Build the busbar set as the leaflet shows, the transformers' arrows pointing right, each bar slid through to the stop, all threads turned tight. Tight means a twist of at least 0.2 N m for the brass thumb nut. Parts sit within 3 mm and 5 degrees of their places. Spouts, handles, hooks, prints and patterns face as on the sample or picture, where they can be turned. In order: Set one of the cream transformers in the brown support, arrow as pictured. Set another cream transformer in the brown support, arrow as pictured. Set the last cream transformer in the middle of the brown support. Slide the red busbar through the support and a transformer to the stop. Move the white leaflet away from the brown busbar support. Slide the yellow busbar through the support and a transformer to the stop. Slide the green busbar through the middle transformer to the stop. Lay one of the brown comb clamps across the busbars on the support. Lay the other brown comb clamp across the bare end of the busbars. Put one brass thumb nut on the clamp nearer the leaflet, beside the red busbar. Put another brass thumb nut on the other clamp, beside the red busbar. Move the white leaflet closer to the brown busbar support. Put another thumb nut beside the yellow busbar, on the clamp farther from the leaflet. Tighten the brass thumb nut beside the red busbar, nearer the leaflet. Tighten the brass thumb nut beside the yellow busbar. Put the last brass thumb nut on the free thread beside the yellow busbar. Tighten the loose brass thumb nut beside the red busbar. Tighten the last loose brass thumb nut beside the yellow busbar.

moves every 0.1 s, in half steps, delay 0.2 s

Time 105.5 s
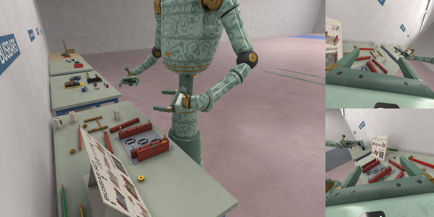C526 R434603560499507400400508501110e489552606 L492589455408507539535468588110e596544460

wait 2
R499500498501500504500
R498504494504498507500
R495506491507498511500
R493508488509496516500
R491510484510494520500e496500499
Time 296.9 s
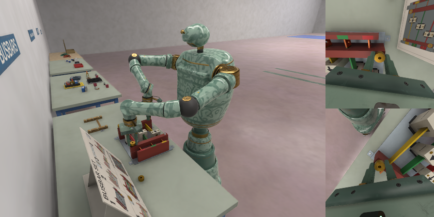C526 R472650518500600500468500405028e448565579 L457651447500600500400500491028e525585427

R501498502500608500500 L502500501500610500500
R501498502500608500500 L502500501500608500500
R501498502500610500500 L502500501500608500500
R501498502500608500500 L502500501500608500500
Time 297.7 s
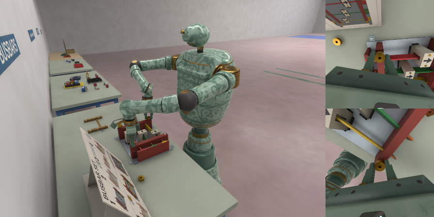C526 R472650518500600500409500541028e449578584 L457651447501600500500500600028e524578427

R502498501500608500500 L502500501500610500500
R502498501500608500500 L502500501500608500500
R502498501500608500500 L502500501500608500500
R502498501500608500500 L502500501500608500500
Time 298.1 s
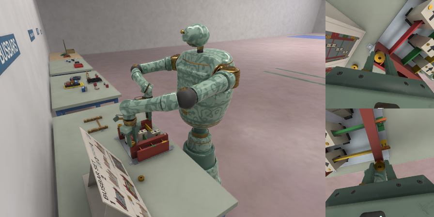C526 R472650518500600500469500595028e450585586 L457651447501600499574500567027e523575428

R502498499500608500500e507526504 L502500501500610500500
R502498499500608500500 L502500501500610500500
R502498499500608500500 L502500501500608500500
R502498499500608500500 L502500501500608500500
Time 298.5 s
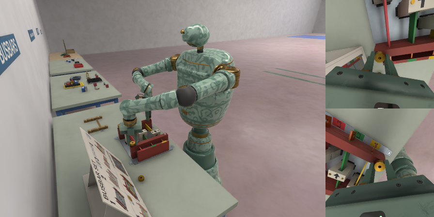C526 R472650518500600500549500587028e452592587 L457651447500600499599499490027e523573428

R502498499500608500500 L502500501500608500500
R502498499500608500500 L502500501500608500500
R502498499500600500500 L502500501500602500500
R502498499500562500500 L502500501500562500500
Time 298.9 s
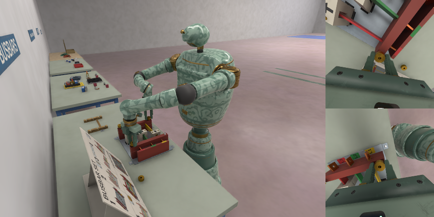C526 R472650518500600500598500522028e455600588 L457652447500600499560499420027e522571428

L502500501500522500500
R502498499500502500500
hold
R502498499500500500511 L502500501500498500511
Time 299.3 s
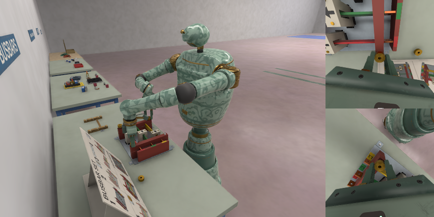C526 R473650518500600500599500484028e456602588 L457652447500600500524500403027e522571428

hold
hold
hold
R501500502500492500500 L500498500500492500500e501508498
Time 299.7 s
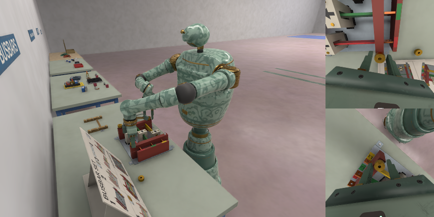C526 R473650518500600500599500484039e456602588 L457652447500600500525500403038e522571428

R500500500500454500500 L500498500500454500500
R500500500500412500500 L500498500500414500500
R501498502500394500500 L500498500500396500500
R501498502500392500500 L501500502500392500500
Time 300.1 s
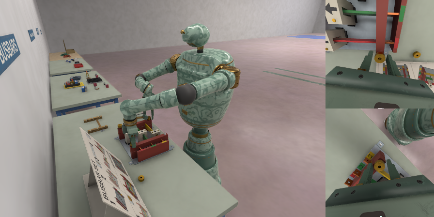C526 R473650518500600500600500509039e454599588 L457652447500600499548499412038e522573428

R502500499500392500500 L502500499500392500500
R502500499500392500500 L502498499500392500500
R500498500500392500500 L500498500500392500500
R501498502500392500500 L501500502500392500500
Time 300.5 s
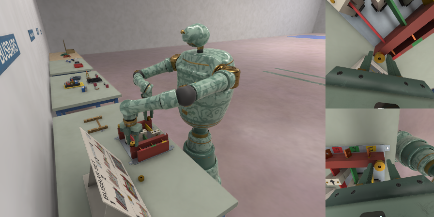C526 R473651518500600500560500580039e452591587 L457652447501600499597499475038e523574428

R501498502500394500500 L501500502500392500500
R502498499500394500500 L502498499500392500500
R502498499500392500500 L502498499500392500500
R500498500500392500500 L501498502498392501500
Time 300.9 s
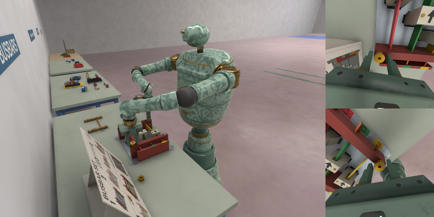C526 R472650518499600500482500598039e450584586 L457652447501600500583499555038e523576428

R500500500500392500500 L501500502498392501500e504518499
R501500502500392500500 L501500502500392500500
R502498501500392500500 L502500499501392502500
R502498499500392500500 L502498499500392500500
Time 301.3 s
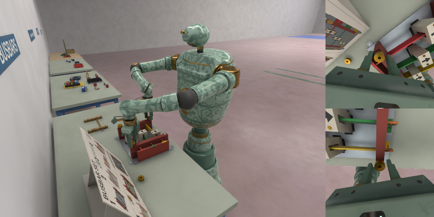C526 R472650518499600500415499553039e449577584 L457652447501600500515500599038e524579427

R500500500502392499500 L500498500500392500500
R501500502502392499500 L500500500500392500500
R500498500500392500500 L500500500500392500500
R502498499500392500500 L502498501500392500500
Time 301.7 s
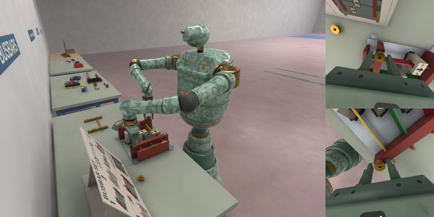C526 R472650518499600501404500473039e448571581 L457652447500600500437500578038e525582427

R502498501500392500500 L501500502500392500500
R501498502500392500500 L500500500500392500500
R500500500500392500500 L501500502499392498500
R500500500502392499500 L502498501499390498500
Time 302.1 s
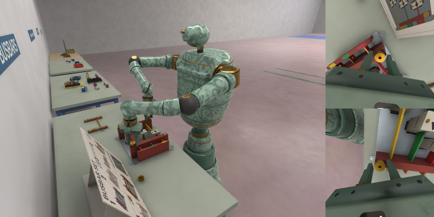C526 R473650518499600500455500411039e448564579 L457652447500600500400500506038e526585427

R500498500502392499500 L500498500500392500500e503524503
R502498499500392500500 L502500499500392500500
R502498499500392500500 L502500499500392500500
R501498502500400500500 L500498500500400500500
